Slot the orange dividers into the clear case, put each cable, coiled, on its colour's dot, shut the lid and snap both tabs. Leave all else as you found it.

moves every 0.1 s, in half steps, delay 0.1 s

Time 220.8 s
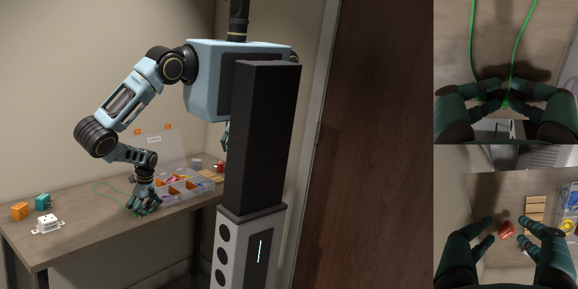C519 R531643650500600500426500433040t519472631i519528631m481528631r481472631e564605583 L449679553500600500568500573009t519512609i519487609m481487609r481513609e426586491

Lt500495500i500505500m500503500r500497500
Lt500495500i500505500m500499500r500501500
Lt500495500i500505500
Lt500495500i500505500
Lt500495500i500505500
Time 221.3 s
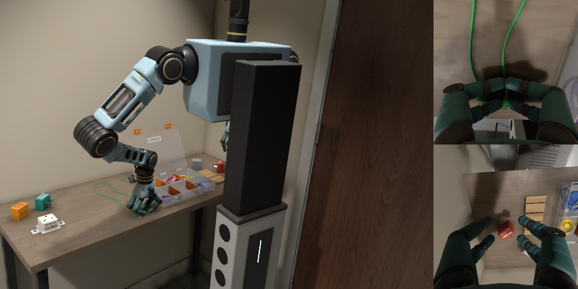C519 R531643650500600500426500433040t519472631i519528631m481528631r481472631e564605583 L449679553500600500568500573000t519506610i519493610m481487609r481512609e426586491

Lt500494499i500506499
Lt500497499i500504499
Lt500496497i500505496m500504498r500496498
Lt500494494i500509492m500508495r500492495
Lt500492493i500512490m500510493r500490493
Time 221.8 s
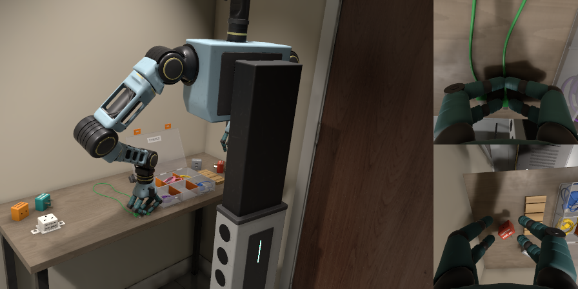C519 R531643650500600500426500433040t519472631i519528631m481528631r481472631e564605583 L449679553499600500568500573000t519505611i519493610m481489608r481511608e426586491

Lt500494495i500509494m500505497r500495497
Lt500495497i500507496m500502500r500498500
L499502499500502500500t500495496i500508495m500503499r500497499
L486504496500512500500
L473504494500524500500t500494495i500509493m500504498r500496498
L452504492501540501500i500510493
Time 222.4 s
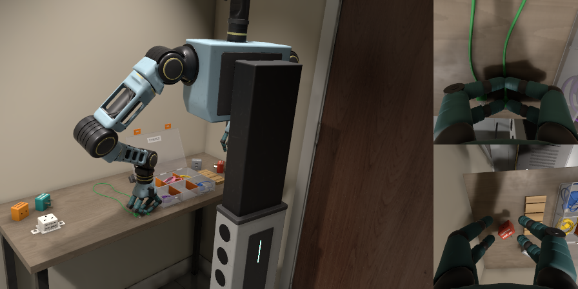C519 R532643650500600500426500433040t519472631i519528631m481528631r481472631e564605583 L448679553500600500571500571000t519505610i519493610m481491607r481509607e425585491

L437502490500552500500m500505497r500495497
L425502489500562500500t500493494i500511492r500494497
L421502488500566500500m500506496r500493496
L421502488501568501500t500492494i500512491
L423502489501568501500
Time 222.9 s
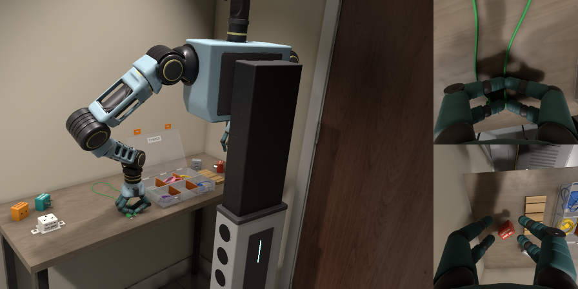C519 R531643650500600500426500433040t519472631i519528631m481528631r481472631e564605583 L435679551500600500592500539000t519505610i519493610m481491607r481509607e419579491

L428502489501568501500
L437502490500570500500
L456502494500576500500e480480510
L473502494500586500500e482484513
L489502497500602500500
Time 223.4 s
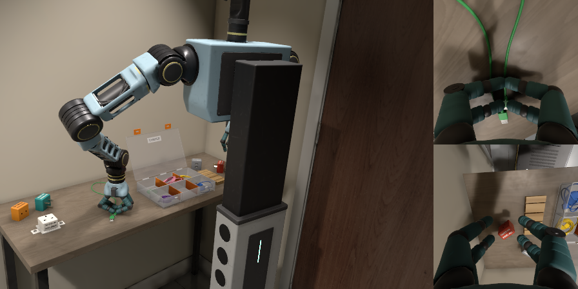C519 R531643650500600500426500433040t519472631i519528631m481528631r481472631e564605583 L423679550500600500599500489000t519505610i519493610m481491607r481509607e415574493

L496502498500610500500
L499502499500584500500
L499502499500548500500
hold
hold
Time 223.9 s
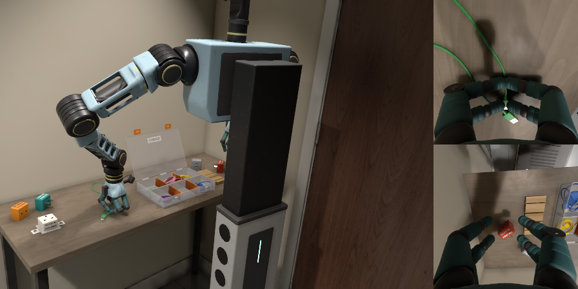C519 R531643650500600500426500433040t519472631i519528631m481528631r481472631e564605583 L422679550500600500578500438000t519505610i519493610m481491607r481509607e413573494

hold
hold
L501502499500546500500
L501502499500592500500
L501502499500628500500
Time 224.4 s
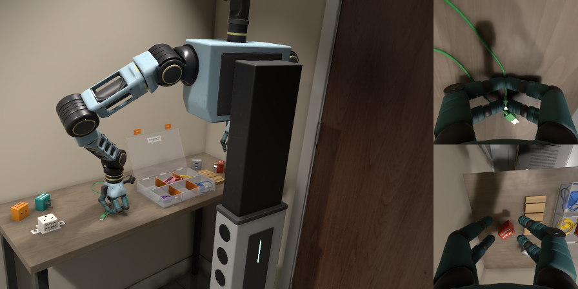C519 R531643650500600500426500433040t519472631i519528631m481528631r481472631e564605583 L422679549500600500570500428000t519505610i519493610m481491607r481509607e413572494

L500502500500640500500
L500502500500644500500e486486518
L501502499500644500500
L501502499500644500500
L501502499499644499500
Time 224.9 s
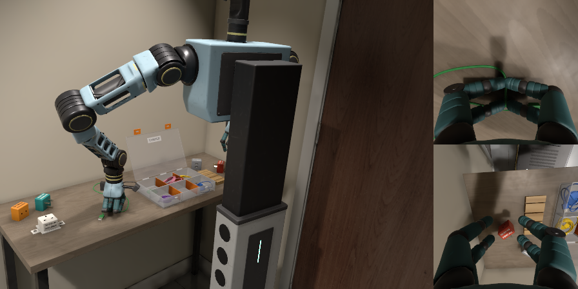C519 R531643650500600500426500433040t519472631i519528631m481528631r481472631e564605583 L422679550499600500478500402000t519505610i519493610m481491607r481509607e410569497

L501502499499644499500
L501502499497644500500
L503502500500644500500
L503502500500644500500e489488524
L504502499500644500500
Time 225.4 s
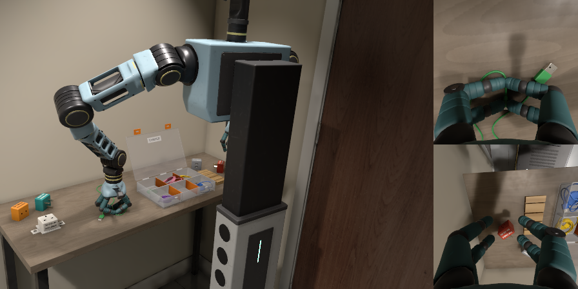C519 R531643650500600500426500433040t519472631i519528631m481528631r481472631e564605583 L422679549500600500405500468000t519505610i519493610m481491607r481509607e408567500

L504502499499644501500
L503502497499642501500
L503502497497642500500
L503502497497644500500
L503502497499644501500
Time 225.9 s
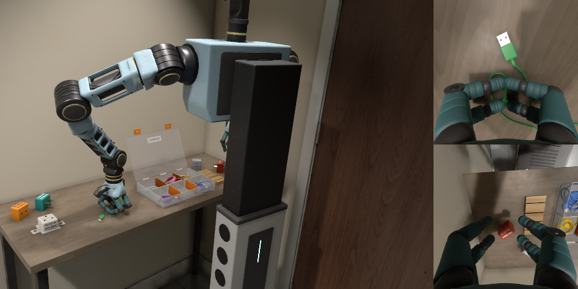C519 R531643650500600500426500433040t519472631i519528631m481528631r481472631e564605583 L422679550500600501417499556000t519505610i519493610m481491607r481509607e407565503

L503502497499642501500
L503502497499636501500e490486531
L502502496499626501500
L502502496499612501500
L502502496500596500500
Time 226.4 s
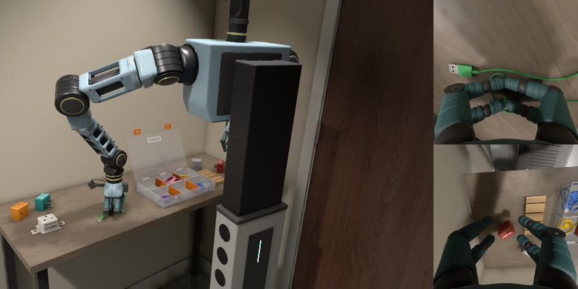C519 R531643650500600500426500433040t519472631i519528631m481528631r481472631e564605583 L422679550500600500510500600000t519505610i519493610m481491607r481509607e404561510

L503504497500578500500e491478546
L502502496500560500500e491476559
L500502497499544501500e493474563
L499502496499526501500
hold
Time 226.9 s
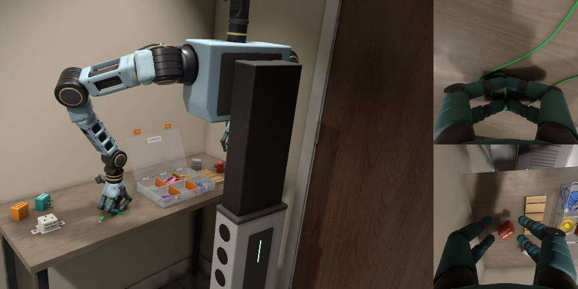C519 R531643650500600500426500433040t519472631i519528631m481528631r481472631e564605583 L422679550500600500555500583000t519505610i519493610m481491607r481509607e403557519

hold
hold
Lt500493494i500511492
Lt500498496i500506494m500503498r500497498
Lt500507498i500496498m500495501r500504501
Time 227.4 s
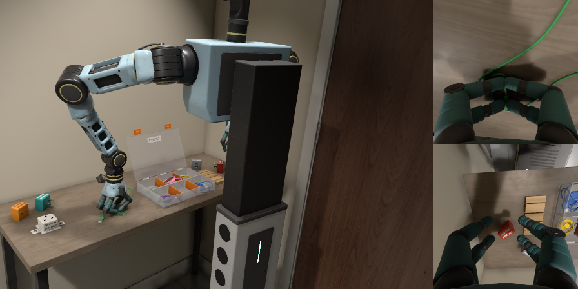C519 R531643650500600500426500433040t519472631i519528631m481528631r481472631e564605583 L422679550500600500558500582000t519505610i519493610m481491607r481509607e403557520

Lt500513499i500489499m500490502r500509502
Lt500513501i500487501m500489503r500511503
hold
Lr500504501
L501500499t500503500i500497500
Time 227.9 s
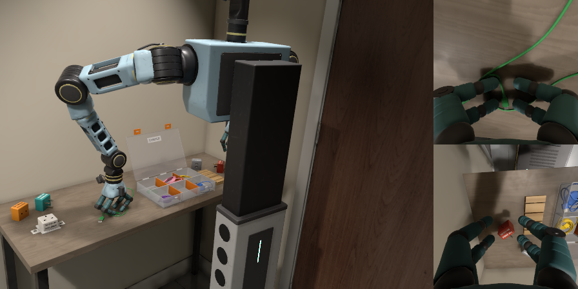C519 R531643650500600500426500433040t519472631i519528631m481528631r481472631e564605583 L422679550500600500558500582020t519518609i519482609m481481609r481519609e403557519

L501496499t500502500i500497500m500498501
L501472499
L501448499500494500500i500499500e489464485
L501450499500478500500t500499500i500501500m500501500e490466474
L503468500500460500500e498492464
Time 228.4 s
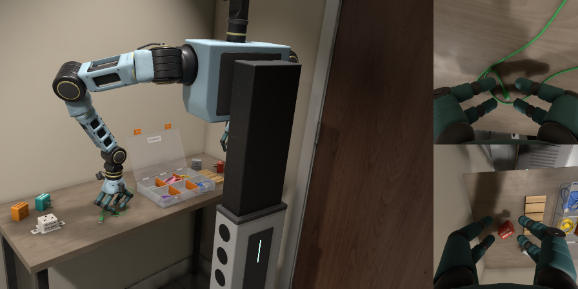C519 R531643650500600500426500433040t519472631i519528631m481528631r481472631e564605583 L422674549500600500556500583025t519520609i519479609m481480610r481519609e402554518

L504488499500438500500e504514453
L503494500500420500500e507522451
L501496499500400500500
L501496499500384500500e511524458
L501498499500372500500
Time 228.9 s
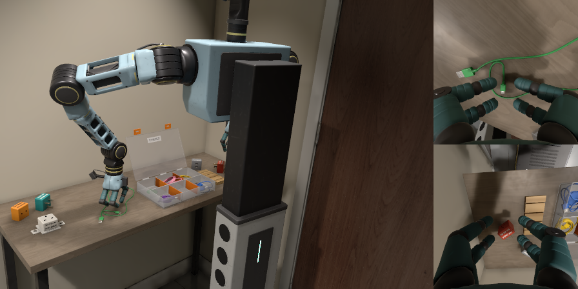C519 R531643650500600500426500433040t519472631i519528631m481528631r481472631e564605583 L422672550500600500499500600023t519519609i519481609m481481609r481519609e403556508

L500498497501362501500
L499496499501358501500
L500496500501356501500
L503496500500356500500
L503496500500356500500
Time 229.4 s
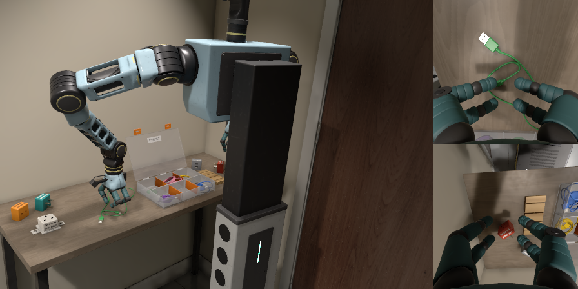C519 R531643650500600500426500433040t519472631i519528631m481528631r481472631e564605583 L422671549500600500414500552023t519519609i519481609m481481609r481519609e405559502

L501496499500354500500
L501496499501354501500
L503496500501356501500
L503496500501356501500
L503496500503356500500
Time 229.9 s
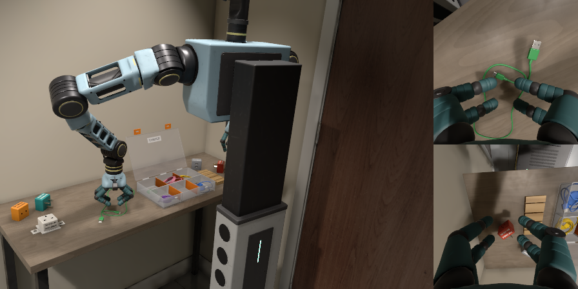C519 R531643650500600500426500433040t519472631i519528631m481528631r481472631e564605583 L422670549499600500408499461023t519519609i519481609m481481609r481519609e406561498

L501498499501354499500e505504490
L501498499501354499500
L500496500500356500500
L501496499500356500500
L501496499501356501500
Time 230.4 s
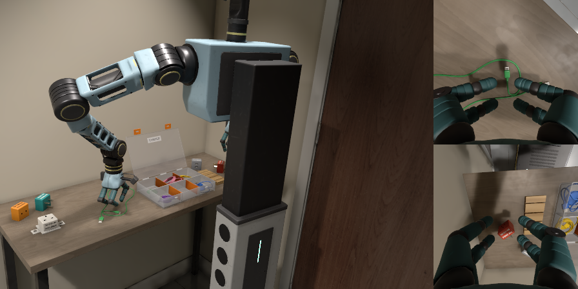C519 R531643650500600500426500433040t519472631i519528631m481528631r481472631e564605583 L422670549500600500498500400023t519519609i519481609m481481609r481519609e408563495

L501496499501354501500
L501496499501354501500
L503496500500356500500
L503496500500356500500e505506493
L503496500500356500500
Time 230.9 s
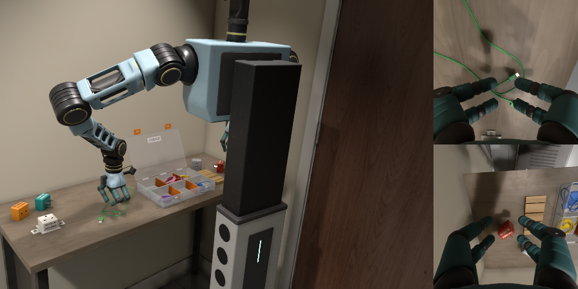C519 R531643650500600500426500433040t519472631i519528631m481528631r481472631e564605583 L422669549500600500586500448023t519519609i519481609m481481609r481519609e409565493

L501496499501356501500
L501496499501356501500
L501496499501360501500
L503498500500372500500
L503498500500386500500e504504496
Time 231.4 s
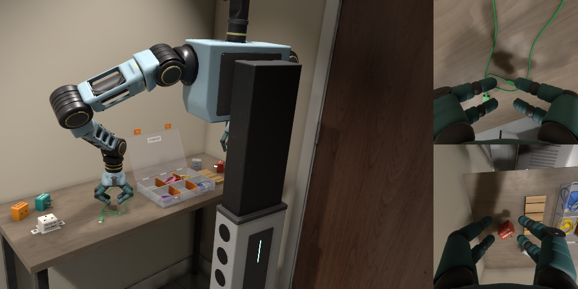C519 R531643650500600500426500433040t519472631i519528631m481528631r481472631e564605583 L422669549500600500589500546023t519519609i519481609m481481609r481519609e411566491

L503498500500404500500
L500496500501420501500
L501498499501440501500
L501498499501456501500
L503498500500474500500
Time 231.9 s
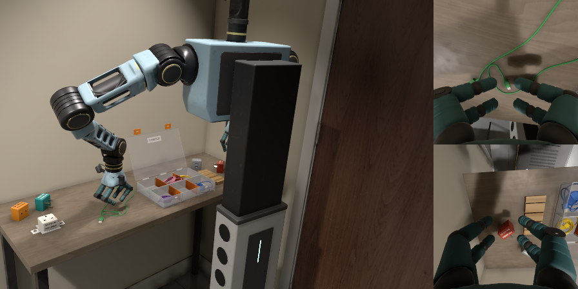C519 R531643650500600500426500433040t519472631i519528631m481528631r481472631e564605583 L422669549500600500553500585023t519519609i519481609m481481609r481519609e412567490

hold
hold
hold
L499504499500492500500
L496510498500482500500
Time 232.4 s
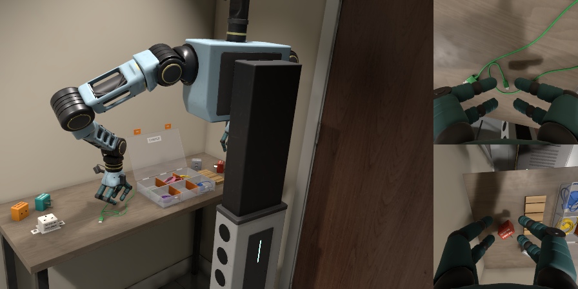C519 R531643650500600500426500433040t519472631i519528631m481528631r481472631e564605583 L422668550500600500546500589023t519519609i519481609m481481609r481519609e412567490

L494516500501472501500e515522492
L493520498501468501500e532538479
L493522498501466501500e550552471
L493522495500466500500e557556470
L493524495500470500500e552550480
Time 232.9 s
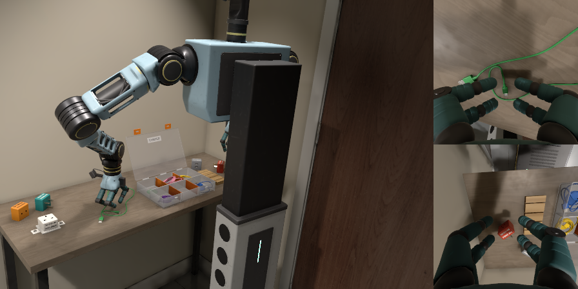C519 R531643650500600500426500433040t519472631i519528631m481528631r481472631e564605583 L420672550500600500527500596023t519519609i519481609m481481609r481519609e416572487

L493528495500476500500e543542488
L497532497e537538496
L500532497t500495500i500505500m500505500r500495500e534534502
L501524499500498503500e525524501
Lt500495500i500505500m500505500r500495500
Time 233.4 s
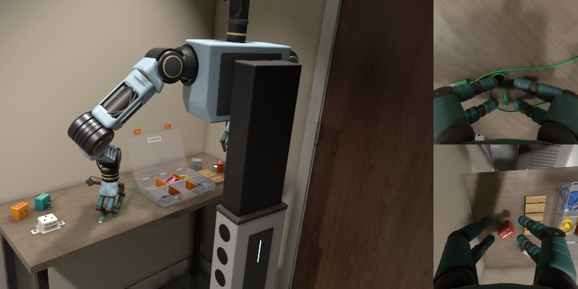C519 R531643650500600500426500433040t519472631i519528631m481528631r481472631e564605583 L419679549500600500514500599016t519516609i519484609m481484609r481516609e426583485

Lt500495500i500505500m500505500r500495500
Lt500495500i500499501m500505500r500495500
Lt500495500m500505500r500495500
Lt500495500m500501500r500500501
Lt500495500m500499500r500501500
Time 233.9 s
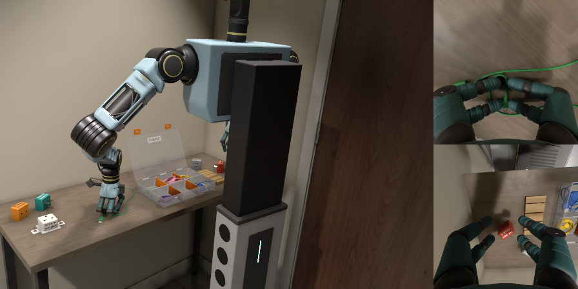C519 R531643650500600500426500433040t519472631i519528631m481528631r481472631e564605583 L419679549500600500514500599007t519508609i519485609m481489609r481511609e427583485

Lt500495500
Lt500495500
Lt500495500
Lt500499499i500502499m500503499r500497499
Lt500498498i500505498m500505498r500495498
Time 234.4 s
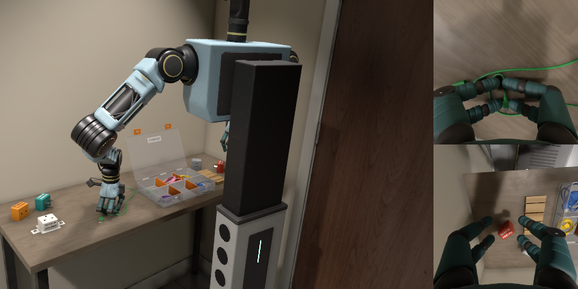C519 R531643650500600500426500433040t519472631i519528631m481528631r481472631e564605583 L419679549499600500514500599002t519502609i519484609m481488609r481512609e427583485

Lm500506498r500494498
L501500499500502500500i500504499
L501500499500512500500e504504499
L501500499500526500500e509506498
L501500499500546500500i500502499
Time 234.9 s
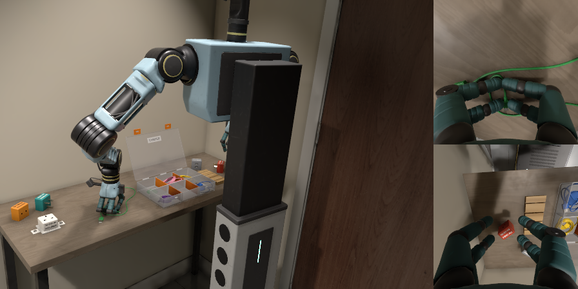C519 R531643650500600500426500433040t519472631i519528631m481528631r481472631e564605583 L419679549500600500517500599000t519502608i519488608m481490609r481511609e427583485

L503500500500562500500t500499499
L503500500500582500500
L504502499500600500500i500502499
L503502497500618500500
L503500497501632501500
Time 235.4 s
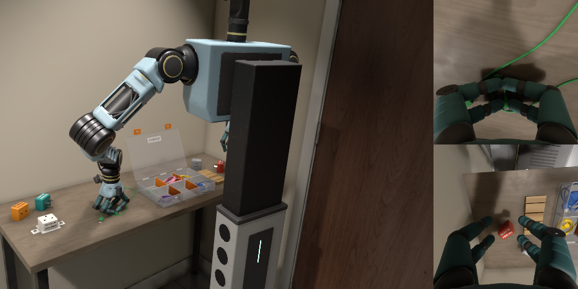C519 R531643650500600500426500433040t519472631i519528631m481528631r481472631e564605583 L420679549500600500571500571000t519502608i519488608m481490609r481511609e425582486

L503500497500642500500
L503500497500646500500
L501502499500646500500t500499500i500501500m500503499r500497499
L500500497500640500500t500499500
L501500499500600500500t500499500
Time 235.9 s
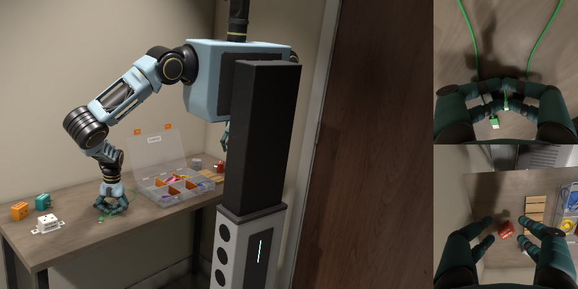C519 R531643650500600500426500433040t519472631i519528631m481528631r481472631e564605583 L420679549499600500597501477000t519502608i519488608m481490609r481511609e420578488

L500500497500556500500i500501500
hold
Lr500496498
Lt500498499i500503498m500505497r500494497
hold
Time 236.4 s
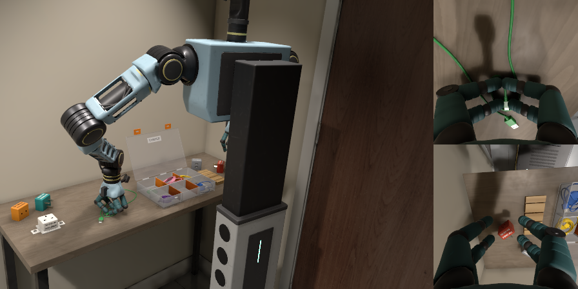C519 R531643650500600500426500433040t519472631i519528631m481528631r481472631e564605583 L420679549499600500589501455000t519501608i519488608m481490609r481510609e419577489

L501502499500504500500
L501502499500538500500e488492508
L503502500500584500500
L503500500500622500500
L501500499500640500500
L501502499499646499500
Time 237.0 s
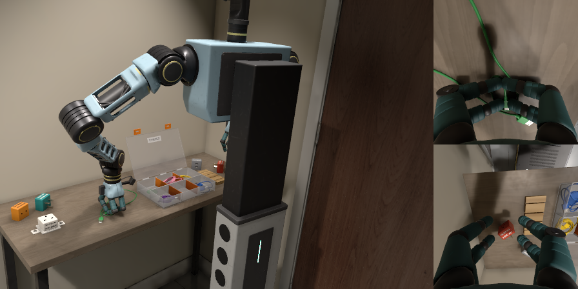C519 R531643650500600500426500433040t519472631i519528631m481528631r481472631e564605583 L420679549499600500559501419000t519501608i519488608m481490609r481510609e417576490

L503502500499648499500
L503502500499648499500
L504500499500648500500
L503500497500648500500
L503502497500648500500
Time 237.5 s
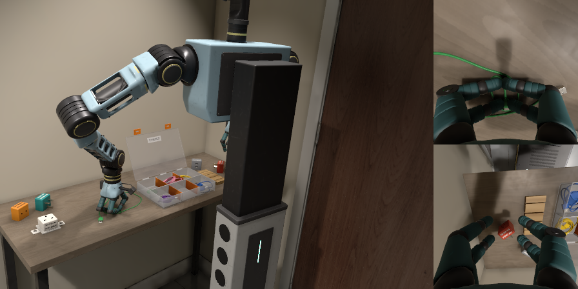C519 R531643650500600500426500433040t519472631i519528631m481528631r481472631e564605583 L421679549499600501460500409000t519501608i519488608m481490609r481510609e414573493

L504502499497648500500
L504502499497648500500
L504502499497648500500e486486521
L504502499500646500500
L504502499500646500500
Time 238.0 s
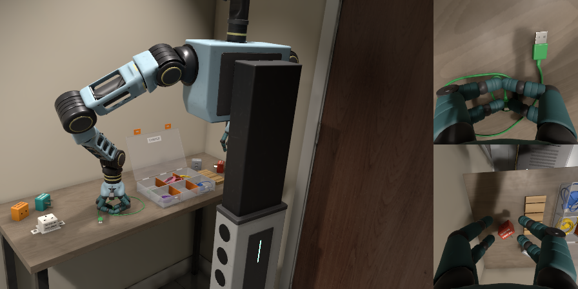C519 R531643650500600500426500433040t519472631i519528631m481528631r481472631e564605583 L421679550500600500400500501000t519501608i519488608m481490609r481510609e411570497

L506502497499648501500
L504502496499648501500
L504502496499648501500
L503502497499646501500
L504502496499644501500
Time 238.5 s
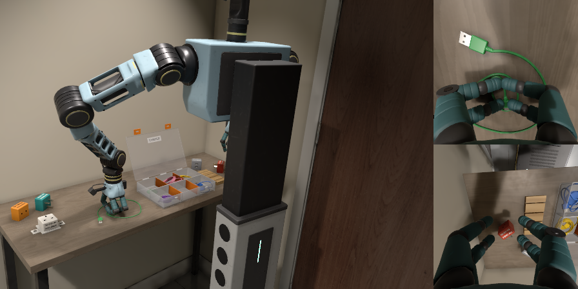C519 R531643650500600500426500433040t519472631i519528631m481528631r481472631e564605583 L421679550500600501442499582000t519501608i519488608m481490609r481510609e409568499

L504502496499634501500
L504502496499620501500
L506502497499602501500e483480537
L506502497500586500500e472460571
L502502496500566500500e472452588
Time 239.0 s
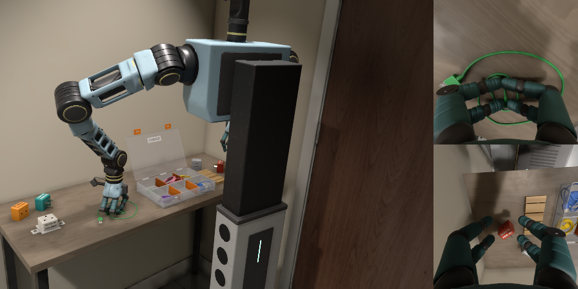C519 R531643650500600500426500433040t519472631i519528631m481528631r481472631e564605583 L423679550500600501532499595000t519501608i519488608m481490608r481510609e406564506

L496500493499550501500e479456581
L493500493497530503500e489472556
hold
L497502494
hold
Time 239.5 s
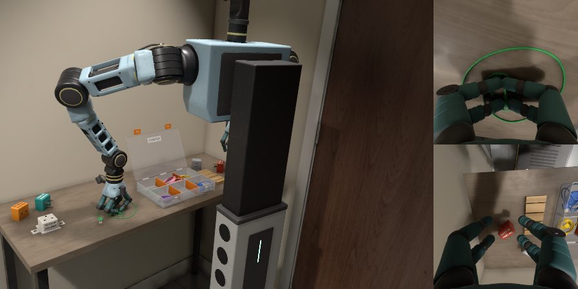C519 R531643650500600500426500433040t519472631i519528631m481528631r481472631e564605583 L422679550500600500552500585000t519501608i519488608m481490608r481510609e403558516

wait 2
L499502496500500500500t500502499i500501499m500502498r500497498
Lt500510501i500497500m500496500r500503500
Lt500516501i500493501m500492501r500508501
Lt500515501m500491501r500509501
Lt500513501i500494501m500492501
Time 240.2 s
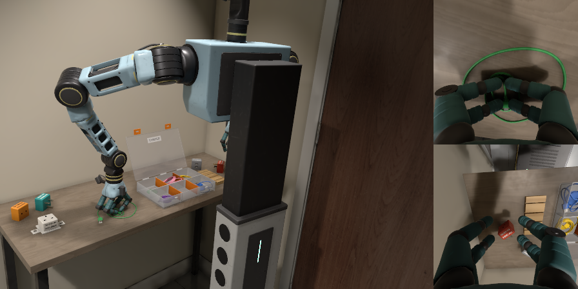C519 R531643650500600500426500433040t519472631i519528631m481528631r481472631e564605583 L422679550500600500552500585010t519512608i519485608m481486608r481514609e403558516

Lt500509500m500493500r500506500
Lt500506500i500497501m500494501r500505501
L502498496i500497501
L502478496t500500499i500501500m500501500r500499500
L502452496500496500500t500495498i500506497m500507497r500493497
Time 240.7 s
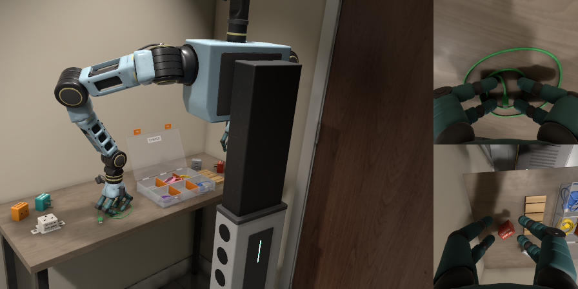C519 R531643650500600500426500433040t519472631i519528631m481528631r481472631e564605583 L422679550500600500552500585026t519523609i519481609m481479609r481520609e403558516

L501448499500482500500t500492496i500510494m500511494r500489494
L501464499500464500500t500493497i500509494
L503484500500442500500t500500502i500495503m500496503r500504503
L501494499500424500500
L501496501500404500500
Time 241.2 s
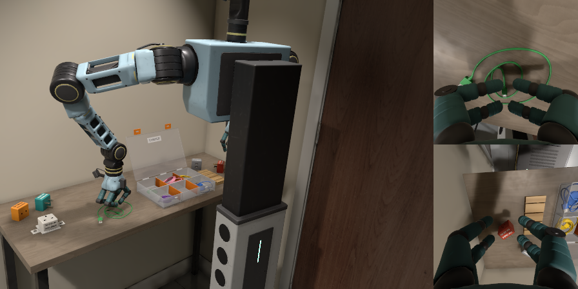C519 R531643650500600500426500433040t519472631i519528631m481528631r481472631e564605583 L422672549500600500537500593012t519516607i519489604m481488605r481512605e402554511

L501496499500386500500m500497502
L501496499500372500500
L501496499500364500500r500501500
L501496499501358499500
L501496499500356500500
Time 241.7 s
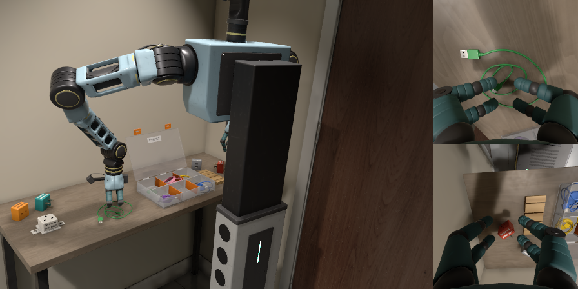C519 R531643650500600500426500433040t519472631i519528631m481528631r481472631e564605583 L422671549500600500458500591022t519519609i519481609m481481609r481519609e403557505

L501498499500356500500
L503498500500356500500
L501496499501356501500
L501496499501354501500
L501496499500354500500
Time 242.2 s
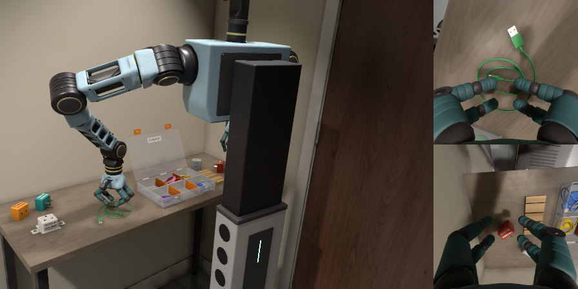C519 R531643650500600500426500433040t519472631i519528631m481528631r481472631e564605583 L422671549500600500401500510022t519519609i519481609m481481609r481519609e405560500

L503496500501356499500
L503496500500356500500
L501496499500356500500e505506490
L501496499500354500500
L501496499501354501500
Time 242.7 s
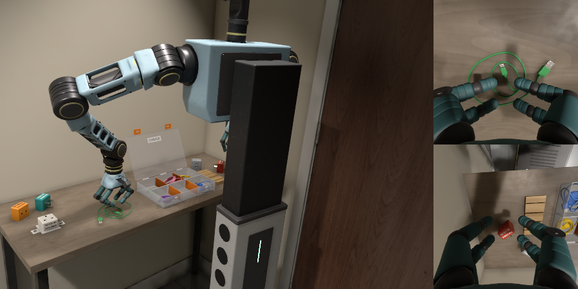C519 R531643650500600500426500433040t519472631i519528631m481528631r481472631e564605583 L422670549500600500450500413022t519519609i519481609m481481609r481519609e407562497

L503496500501356501500
L503496500501356501500
L501496501501356499500
L501498499501354499500e505504493
L501498499500354500500
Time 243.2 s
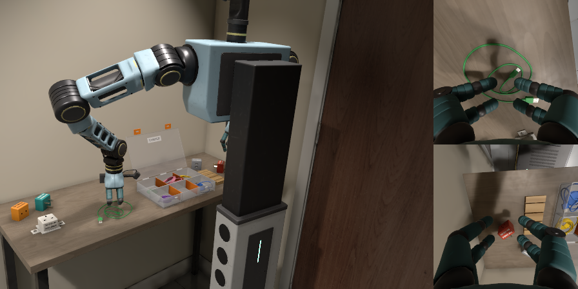C519 R531643650500600500426500433040t519472631i519528631m481528631r481472631e564605583 L422670549500600500550500414022t519519609i519481609m481481609r481519609e408564494

L501496499500356500500
L501496499500356500500
L501496499501356501500
L501496499501356501500
L501496499500360500500
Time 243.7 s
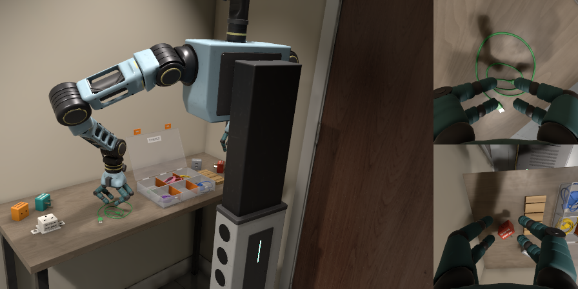C519 R531643650500600500426500433040t519472631i519528631m481528631r481472631e564605583 L422669549500600500600500500022t519519609i519481609m481481609r481519609e410565492

L503496500500370500500
L503498500500382500500e504504496
L503498500500400500500
L503498500501416501500
L501498499500436500500
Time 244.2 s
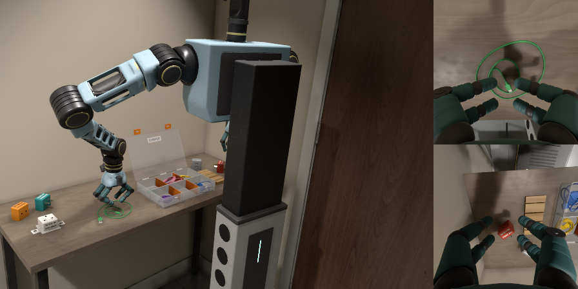C519 R531643650500600500426500433040t519472631i519528631m481528631r481472631e564605583 L422669549500600500564500577022t519519609i519481609m481481609r481519609e411566490

L501498499500452500500
L501498499500472500500
hold
hold
L503498500
